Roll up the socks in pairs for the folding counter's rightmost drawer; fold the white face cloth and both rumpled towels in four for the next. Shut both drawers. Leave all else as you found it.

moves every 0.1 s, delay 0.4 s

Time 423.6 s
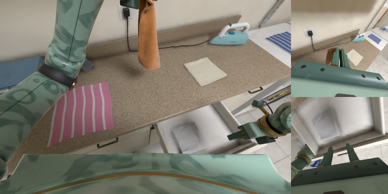C559 R594628277483599498598517514042e637526236 L504531354539543582590500457005e437564307 E500558

hold
hold
hold
hold
hold
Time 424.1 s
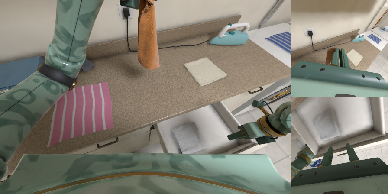C559 R594628277483599498598517514042e637526236 L504531354539543582590500457005e437564307 E500558

hold
hold
hold
hold
hold
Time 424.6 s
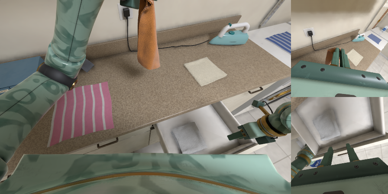C559 R594628277483599498598517514042e637526236 L504531354539543582590500457005e437564307 E500558

hold
hold
R498497505502499500500 L500499499502502503500
R496495511504497500503 L500499499503503507500
R493492518506495501500 L499500499505505511500
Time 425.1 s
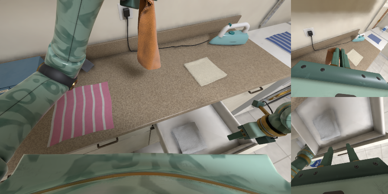C559 R594628277483599498598517514042e637526236 L504531354539543582590500457005e437564307 E500558

R490490523508494501500 L499500500507508515500
R489488527509493501500 L500499500508510518500
R488486530510492501503 L500499500510511521500
R488486532511492501500 L500500499511512524500
R488487531511492501500 L499500499512513526500
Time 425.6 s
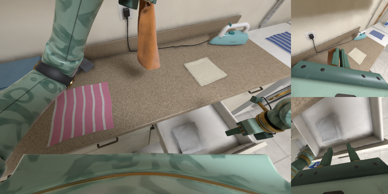C559 R592625284482598505596517521045e637527236 L504531354539543582586516451005e434562307 E500558

R487486530511492501500 L500499499512514526500
R487486529511492502503 L500499500512514526500
R487488527510493503500 L500499500512513526500
R486489525510494504500 L500499499512513526500e493491501
R486490521511494505500 L500500499512513526500
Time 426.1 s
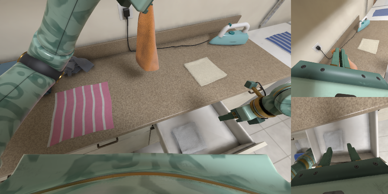C559 R586618300479596520592512538048e638535238 L504531354539543582557559442005e428556308 E500558

R486491519511494506500 L499500499512514526500
R485491517510494507500 L499499499512514526500
R484491517510494507503 L499499500512513526500
R485491517510494507500 L500500500512513527500
R486492517510495507500 L500499499512514527500
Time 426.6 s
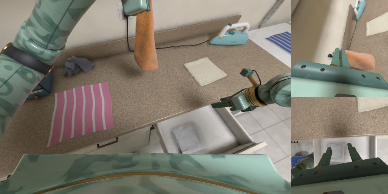C559 R579613313469589534585511551051e637541239 L504531354539543582508587451005e424550309 E500558

R486491516510495507500 L500499499512514526500
R485491516510494507500 L500499499512514526500
R485491516510494507500 L500500500512513526500
R485491516510495507503 L500500500512513526500
R486491516510495506500 L500500499512514526500
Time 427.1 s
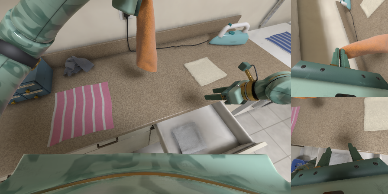C559 R571609322454577544578511562054e637546241 L504531354539543582456586475005e420544309 E500558

R485491516510494507504 L500499499512514526500
R486491516510494507500 L499499499512514526500e497493499
R486491516510495507500 L500499500512513526500
R486490516510495507500 L500500499512513525500
R486490515510495507500 L500500499511512523500
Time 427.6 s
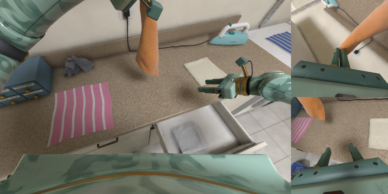C559 R563604330441562551570508571058e635555244 L504531354539543582419558508005e417539309 E500558

R487491514509495506500 L499499499509510519500
R488492512509495506500 L500499500507508516500
R490494510507496505500 L500499500506507513500
R493496507505497503500 L500499499504505509500
R496497503 L499500499502503505500
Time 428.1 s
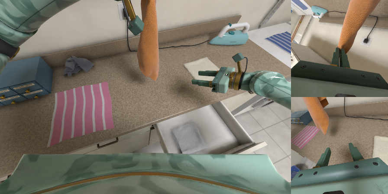C559 R556600339429545554561503579058e631566247 L504531354539543582408516535005e415535308 E500558

hold
hold
hold
hold
hold
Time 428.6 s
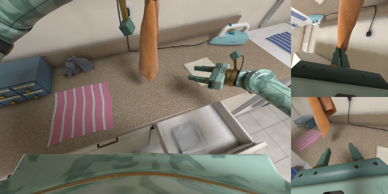C559 R553598342424538553557500582058e627572249 L503531354539543581410500543005e415533308 E500558

hold
hold
hold
hold
hold
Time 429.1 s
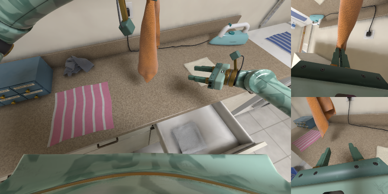C559 R553598342424538553558500582058e627572248 L503531354539543581410500543005e415533308 E500558

hold
hold
hold
hold
hold
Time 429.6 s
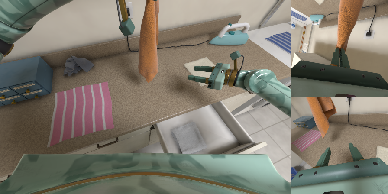C559 R553598342424538553558500582058e627572248 L503531354539543581410500543005e415533308 E500558

hold
hold
hold
hold
hold
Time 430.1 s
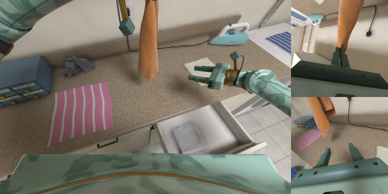C559 R553598342424538553558500582058e627571248 L503531354539543581410500543005e415533308 E500558

hold
hold
hold
hold
hold
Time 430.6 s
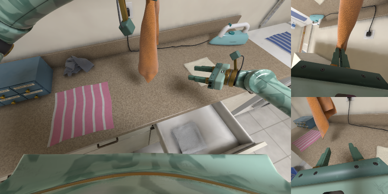C559 R553598342424538553558500582058e627572248 L503531354539543581410500543005e415533308 E500558

hold
hold
hold
hold
hold
hold
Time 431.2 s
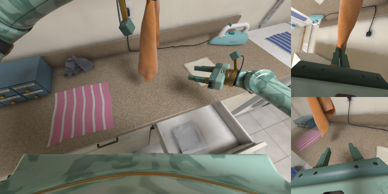C559 R553598342424538553558500582058e627572248 L503531354539543581410500543005e415533308 E500558

hold
hold
hold
hold
hold
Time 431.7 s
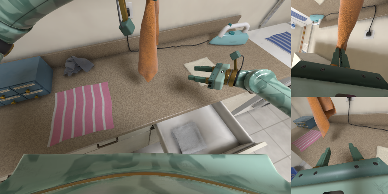C559 R553598342424538553558500582058e627572248 L503531354539543581410500543005e415533308 E500558

hold
hold
hold
R494497505501498502500
R488495511501496504497
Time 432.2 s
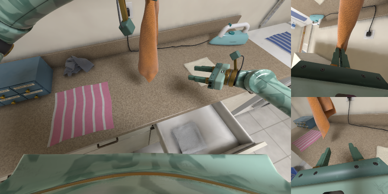C559 R553598342424538553558500582058e627572248 L503531354539543581410500543005e415533308 E500558

R480493518502493505500
R474490524503490507496 L500499500501500500500
R469487528504488508500
R466486529504487509496
R465486529504487509500
R466486529504488509496
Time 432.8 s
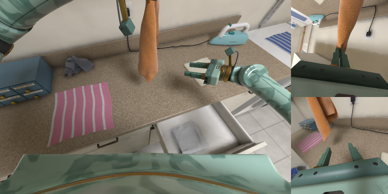C559 R545595349417530546549502587051e620580257 L503531354539543582410500543005e415533308 E500558

R469487528504489509500
R471488525503489508500
R477490519502492506500
R484493514502495504500
R493497507501497502500
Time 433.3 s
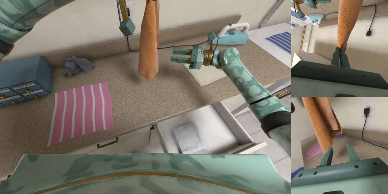C559 R528588364404512527527501596043e598585280 L504531354539543582410500543005e415533308 E500558

R498499502
hold
R500500500500501500500
hold
hold
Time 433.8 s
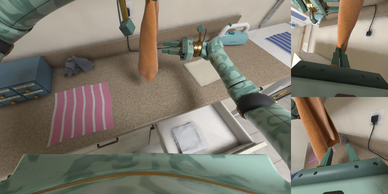C559 R521585371402505517517500599043e586582290 L504531354539543582410500543005e415533308 E500558

hold
R501499499
hold
hold
hold
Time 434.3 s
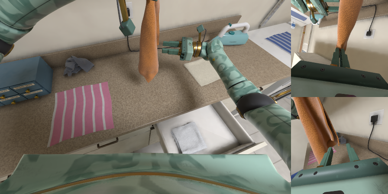C559 R521586371402505518518500598043e586582290 L504531354539543582410500543005e415533308 E500558

hold
hold
hold
hold
hold
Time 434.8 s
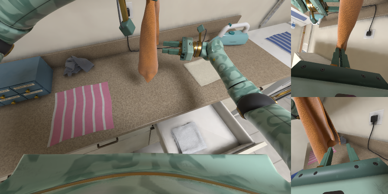C559 R521585371402505518518500598043e587582290 L504531354539543582410500543005e415533308 E500558

hold
hold
hold
hold
hold
hold
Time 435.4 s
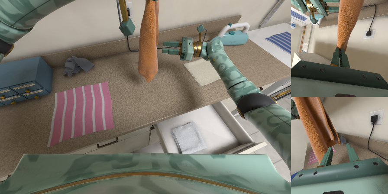C559 R521585371402505518518500598043e587582290 L504531354539543582410500543005e415533308 E500558

hold
R496500500500500500497
R492500500500500500495
R488499501
R484499502
R481499502
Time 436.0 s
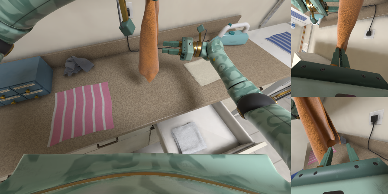C559 R520585371402505518518500598041e586582290 L504531354539543582410500543005e415533308 E500558

R480499502500500499495
R481500502
R483499502
R487500501
R491499501
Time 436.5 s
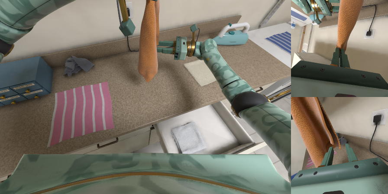C559 R512585372402505518518500598033e581582292 L504531354539543582410500543005e415533308 E500558

R495499501
R498499500
hold
hold
hold
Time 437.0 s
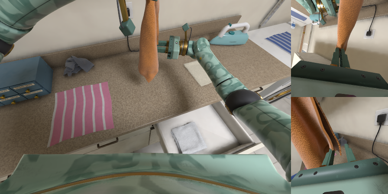C559 R506585373402506518518500598033e577582293 L504531354539543582410500543005e415533308 E500558

hold
hold
R500500499500500500467
hold
hold
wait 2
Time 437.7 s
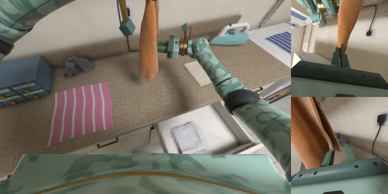C559 R506585373402506518518500598030e577582293 L504531354539543582410500543005e415533308 E500558

hold
hold
hold
hold
hold
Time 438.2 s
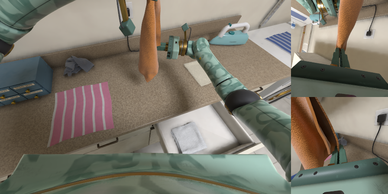C559 R506585373402506518518500598002e577582293 L504531354539543582410500543005e415533308 E500558

hold
hold
hold
hold
hold
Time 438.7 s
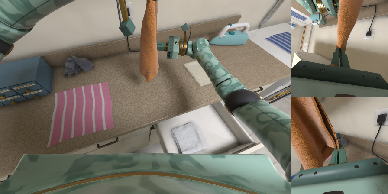C559 R506585373402506518518500598002e577582293 L504531354539543582410500543005e415533308 E500558

hold
hold
hold
hold
hold
